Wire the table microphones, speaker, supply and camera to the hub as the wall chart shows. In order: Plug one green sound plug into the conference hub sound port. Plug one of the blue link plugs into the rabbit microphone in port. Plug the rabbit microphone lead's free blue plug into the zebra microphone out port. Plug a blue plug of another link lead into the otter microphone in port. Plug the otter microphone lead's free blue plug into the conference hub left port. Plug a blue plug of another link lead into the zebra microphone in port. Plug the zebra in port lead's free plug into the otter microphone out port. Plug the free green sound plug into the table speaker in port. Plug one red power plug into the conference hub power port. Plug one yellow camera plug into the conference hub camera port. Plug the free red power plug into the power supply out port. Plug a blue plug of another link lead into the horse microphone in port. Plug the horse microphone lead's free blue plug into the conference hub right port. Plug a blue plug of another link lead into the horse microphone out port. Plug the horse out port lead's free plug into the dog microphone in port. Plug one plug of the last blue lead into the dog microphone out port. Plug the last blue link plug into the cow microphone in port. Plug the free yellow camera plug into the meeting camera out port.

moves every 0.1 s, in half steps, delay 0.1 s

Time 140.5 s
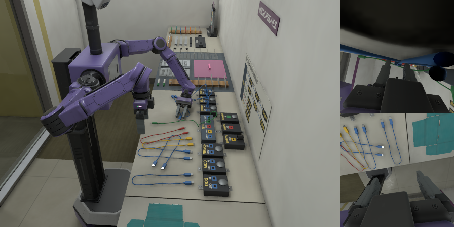C533 R470660476500600500494500400094e397638454 L513736606473550418595500469022e479646678

hold
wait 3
Le495512511
Le485520526
Le478532538
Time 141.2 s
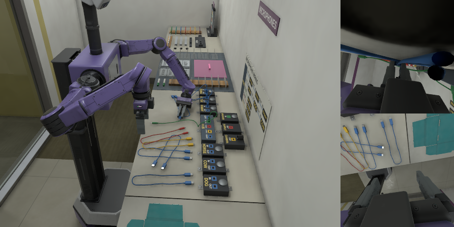C533 R470660476500600500494500400094e397638454 L513736606473550418595500469015e478647680

Le478540538
Le473542537
Le474542533
L500496500e478534526
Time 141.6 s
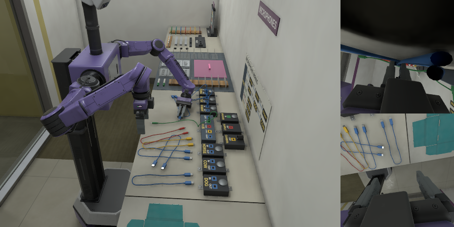C533 R470660476500600500494500400094e397638454 L512736606473550418595500469015e474654686

L499486497e484518521
L495476485
L490474465
L480476439
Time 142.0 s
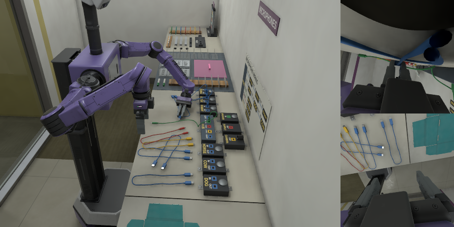C533 R470660476500600500494500400094e397638454 L512734605473550418595500469015e472655688

L472478415
L471470409501500498500
L477448425501500496500
L491430451504502486500
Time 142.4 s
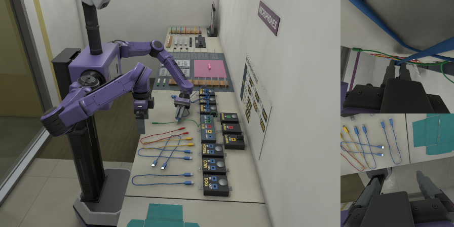C533 R470660476500600500494500400094e397638454 L508729592473551418595500469015e475652685

L510424481510508471500e500436507
L527434499518514454500
L542458509525520440500
L553478513530526429500
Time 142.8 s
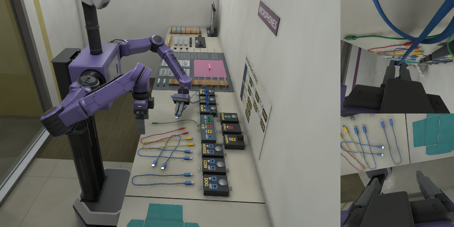C533 R470660476500600500494500400094e397638454 L510718588479560423592485464015e475640685

L559492515535530425500
L561498516539534423500
L560498518544536426500
L560498518547540428500e506414430
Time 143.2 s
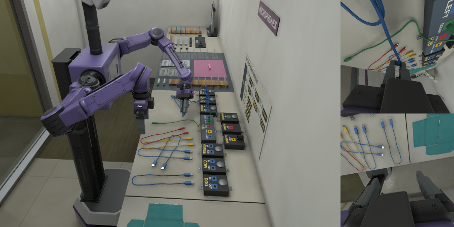C533 R470660476500600500494500400094e397638454 L519717590497579439572459444015e476627678

L562496519549542432500
L562494519552542436500
L563494520555542438500
L563494520558544440500
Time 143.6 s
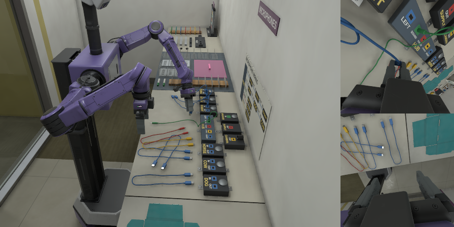C533 R470660476500600500494500400094e397638454 L529716593518590461538457418015e477613663

L568496521562544445500
L576502519562542450500e485470359
L590516516556536458500
L592526510547528469500
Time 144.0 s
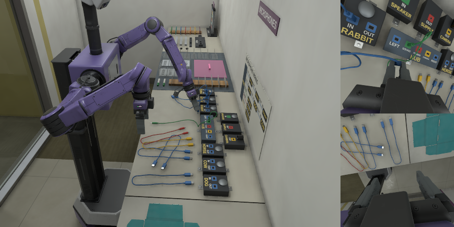C533 R470660476500600500494500400094e397638454 L541716597540590485505481402015e475607642

L578530505532518480500
L555528500
L529524500508504496500e513534487
L510520499e509524497
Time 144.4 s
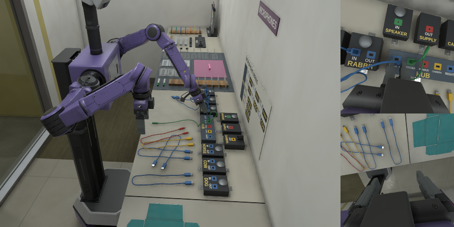C533 R470660476500600500494500400094e397638454 L553720597549587496493499400015e477615635

L502518501501500498500e507516497
L500516500e504512498
L500516500e503510495
L500514500e502508497
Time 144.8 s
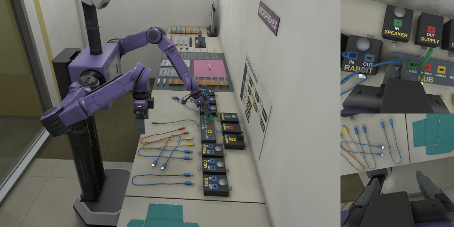C533 R470660476500600500494500400094e397638454 L554723597550587496493500400015e478617634

Le502506497
hold
hold
hold
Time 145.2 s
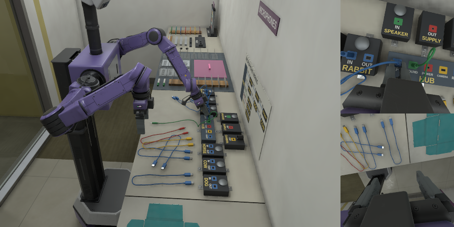C533 R470660476500600500494500400094e397638454 L554725597550587496493500400015e478617634

hold
L498516499503500499500
L497530501
L494538501504500501500
L494538501
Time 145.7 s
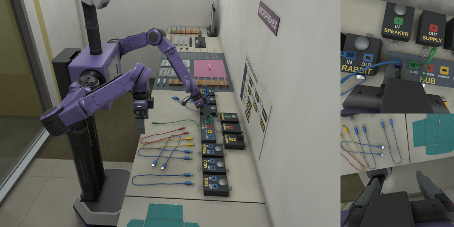C533 R470659476500600500494500400094e397638454 L554726597551586497493501400015e478618631

L492540502
L492540502
hold
L492536502501500506500
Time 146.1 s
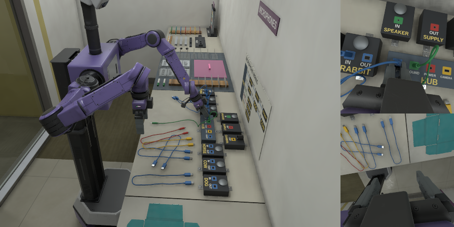C533 R469659476500600500494500400094e397638454 L554727597553585498493502400015e478619629

L494526501
L496514502
L499504502e509504527
L499496502
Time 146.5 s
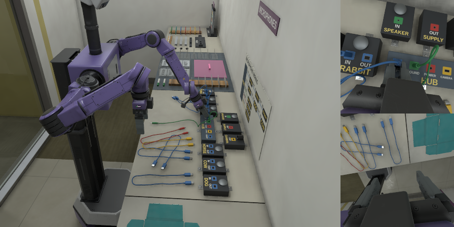C533 R470660476500600500494500400094e397638454 L554727597552585498493502400015e478619629

hold
hold
hold
hold
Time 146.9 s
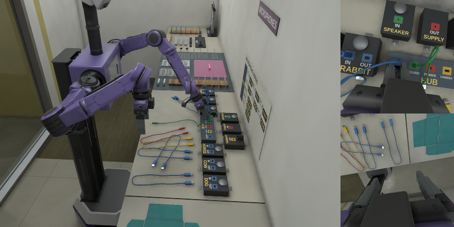C533 R470660476500600500494500400094e397639454 L554727597550586498493502400015e478619632

L499496502500500500513
hold
L497496501
hold
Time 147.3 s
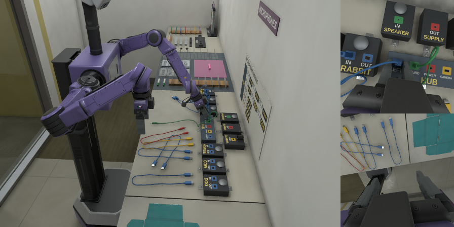C533 R470659476500600500494500400094e397638454 L554727598550586498493502400028e478619632

L500498500
L494490501
L484474502
L466448504502500501500
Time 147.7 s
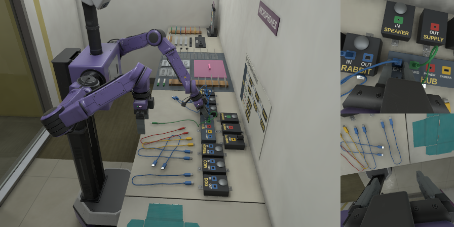C533 R470660476500600500494500400094e397638454 L553726598550586498493502400028e478617632

L447424511504500505500
L427414531511504512500
L413416556521510523500e465420582
L407438587532518538500e479448608
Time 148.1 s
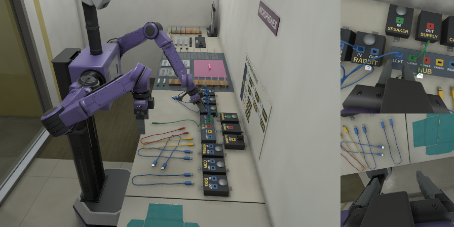C533 R470660476500600500494500400094e397638454 L545714600547588501492505401028e472603637

L410460611540524552522e493478617
L417484630543530562500e503504605
L425496637543532569500e509520585
L428502639543532573500e513528564
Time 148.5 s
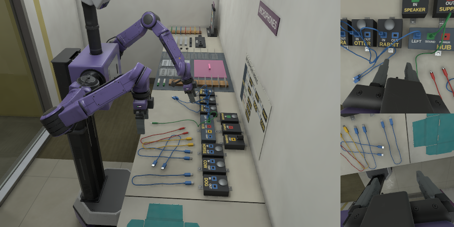C533 R470659476500600500494500400094e397638454 L530707618523596516475522406050e471601655

L431502639540532574500e514532548
L431502639536532576500e516534534
L431504641532530579500e519538526
L431518641531528580500e524550518
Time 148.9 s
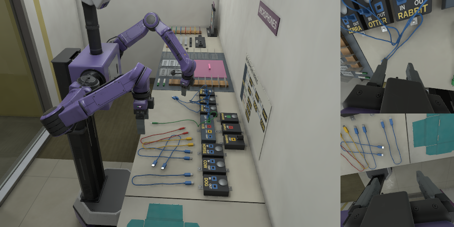C533 R470660476500600500494500400094e397638454 L519707641489593536448526418050e473606662

L435538636527528580500e534568510
L442564622521524574500e539586506
L451580604518518564500
L463576574513512546500
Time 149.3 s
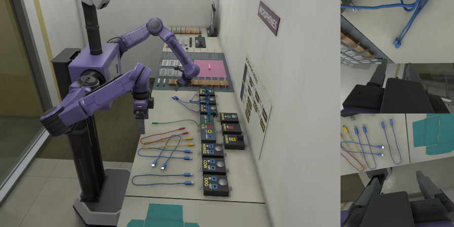C533 R470660476500600500494500400094e397638454 L509714662459575552429509430050e479618664

L478560545509508527500
L489534521504504512500
L495516508
hold
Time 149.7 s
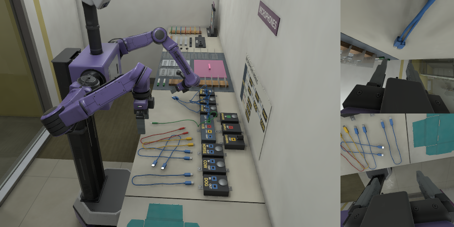C533 R470660476500600500494500400094e397638454 L505724670449564557425500434050e481627663

hold
hold
L502502501495502497476
L506504499487506494500
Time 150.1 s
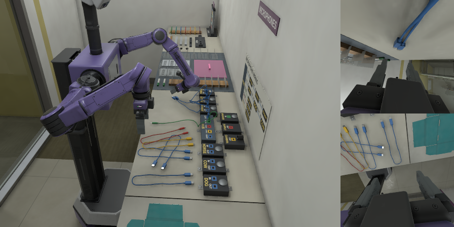C533 R470660476500600500494500400094e397638454 L505724670449564557425500434047e481627663

L511510498475514486500
L517516497467522478500
L519518496461528472500e465476582
L522518493461532472500
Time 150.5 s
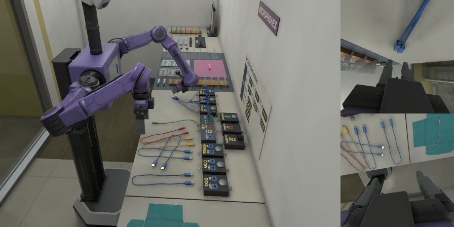C533 R470660476500600500494500400094e397638454 L507726670460576552420498440026e478623672

L519514493468528476500
L513514494476520482500
L508528496
L504544498
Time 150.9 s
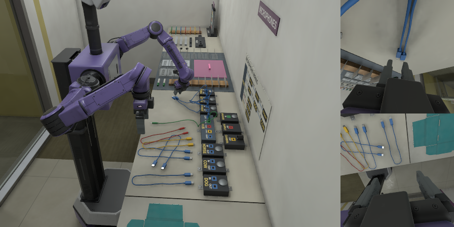C533 R470659476500600500494500400094e397638454 L510728669477588542412499453026e473622681

L501546498
L500536500
hold
L499508502500500500474
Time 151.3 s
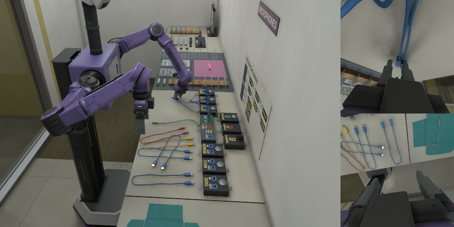C533 R470660476500600500494500400094e397638454 L510735669478589541411500454026e475625680

hold
hold
hold
hold
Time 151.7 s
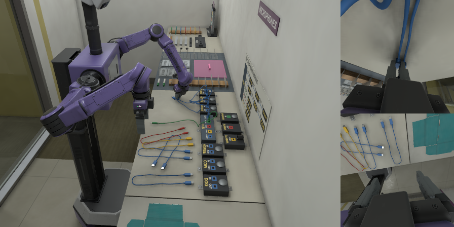C533 R470660476500600500494500400094e397638454 L510736669478589541411500454011e475626680

hold
L500490500501500496500
L501482503503500492500
L505478510511500479500e489470502
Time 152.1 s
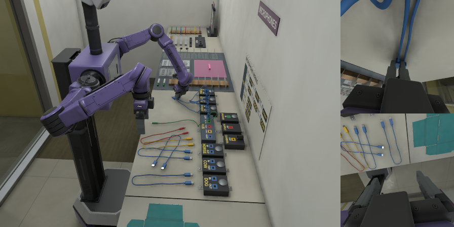C533 R470660476500600500494500400094e397638454 L510735669479589541411501454011e475624680

L508482520522500462500e493466488
L512488529533498443500e500458467
L516492534539498430500e509462446
L516496534539500425500e518474433
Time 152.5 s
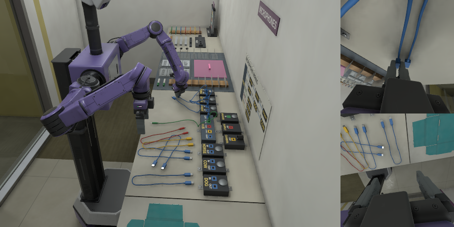C533 R470659476500600500494500400094e397638454 L512732673499585553415527455011e474618676

L514498530534502429500e524494427
L512508522525502444500
L507516514515502462500
hold
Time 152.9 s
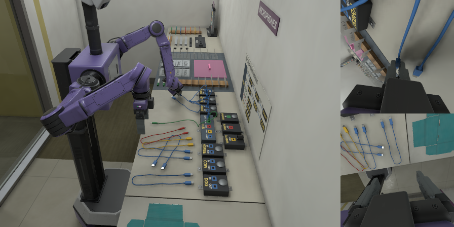C533 R470660476500600500494500400094e397638454 L514733677529569567432564464011e478618666

hold
L500502500
hold
hold
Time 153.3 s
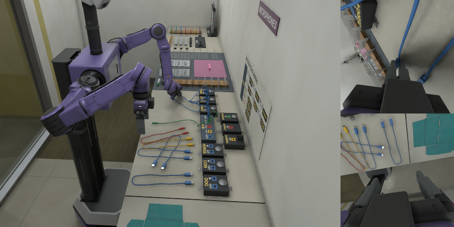C533 R470660476500600500494500400094e397638454 L514734678533565568435568466011e479620665

hold
L500500500500500500510
L500500500500500500508
hold
hold
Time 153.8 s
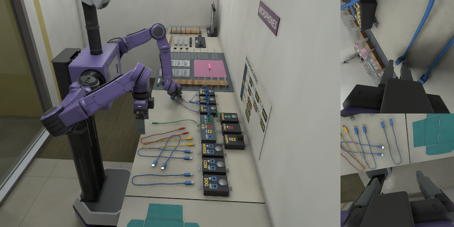C533 R470660476500600500494500400094e397638454 L514734678533565568435568466019e479620665

L500498500
L497494493
L493488488501498503500
L490478479500496512500
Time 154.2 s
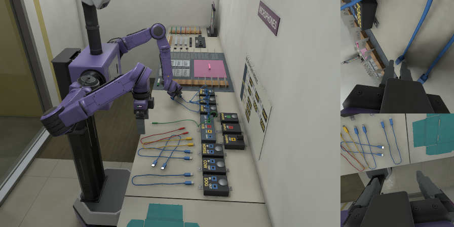C533 R470660476500600500494500400094e397638454 L514733677532566568435568466019e479619664

L490470479501494524531
L494470487500492543500e490486515
L500474500501490560500e495502523
L505480510499486574500e502522525
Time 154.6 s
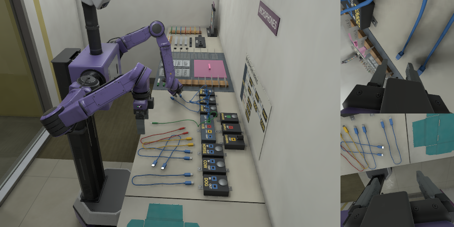C533 R470660476500600500494500400094e397638454 L513729675516570570424554463050e477616666

L507480514500486581500e512540515
L506480513498486580500
L503480509498486573500
L502484508496488557500
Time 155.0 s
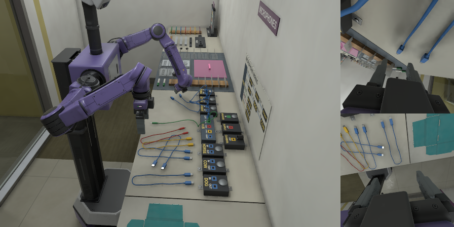C533 R470660476500600500494500400094e397638454 L514725677478568570412516456050e480623667

L502488504496492538500
L501494503497496522500
hold
hold
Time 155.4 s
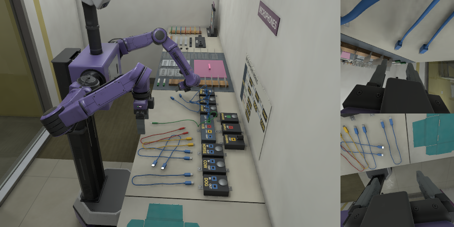C533 R470660476500600500494500400094e397638454 L514724678464564567412500453050e481628665

hold
hold
L498488499
L493474496
L478458486501496498500
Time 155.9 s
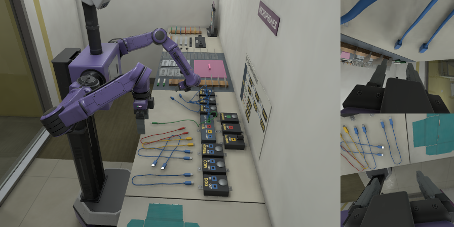C533 R470660476500600500494500400094e397638454 L514722677464564567412500453050e481626665

L459456471501492498500e487458506
L444482458500488500500e492472497
L438516452500486500500
L449536462500488500500
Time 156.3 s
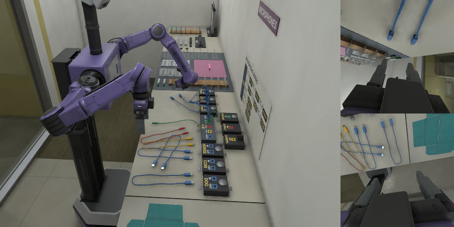C533 R470660476500600500494500400094e397638454 L506718672461565566414500448050e479621665

L464538474500490500500
L482526488
hold
hold
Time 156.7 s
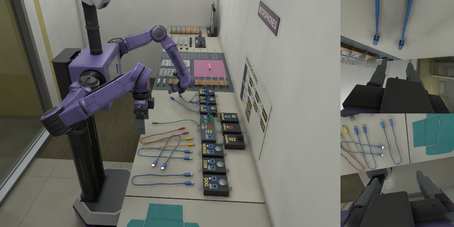C533 R470660476500600500494500400094e397638454 L502723668458564564417500445050e480623663

hold
hold
L500486500
L500470500
L500436500e482456510
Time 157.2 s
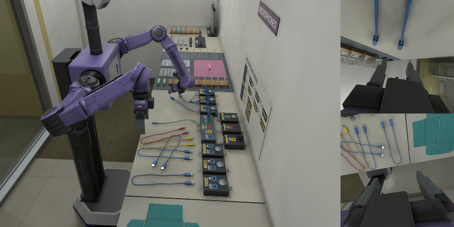C533 R470660476500600500494500400094e397638454 L502722668458565564417500445050e480622663

L500408500e472438513
L500388500e464426515
L498386499e460424510
L498404499e466440504
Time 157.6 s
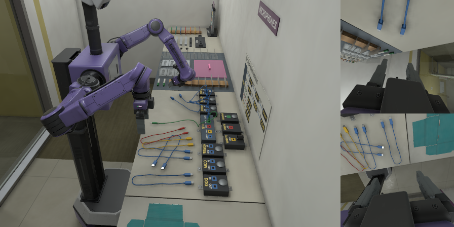C533 R470660476500600500494500400094e397638454 L502706668458565564416501445050e475610665

L500432500
L499462502
hold
L500494500
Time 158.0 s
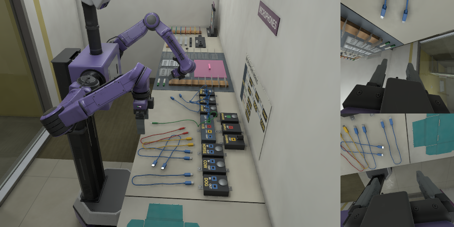C533 R470660476500600500494500400094e397638454 L501697668458565564417500445050e471605666

hold
hold
hold
B500500496
B500500486
